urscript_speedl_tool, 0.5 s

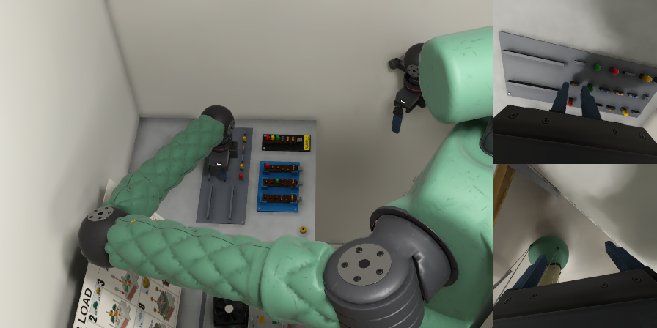R 363 1381 1161, -1 100 0, 68 1 74, 110. L -150 1465 1059, 0 100 0, 8 0 100, 24. Base. Camera 2359, -5 80 59, 100 6 0

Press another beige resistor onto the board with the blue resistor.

speedl(in_tool([0.000, 0.000, 0.000, 0.00, 0.00, 0.00]), a=5) # right
rq_move(0) # right
speedl(in_tool([0.000, 0.000, 0.031, 0.00, 0.00, 0.00]), a=5) # left
rq_move(200) # left
set_base([0.000, 0.000, 0.000])
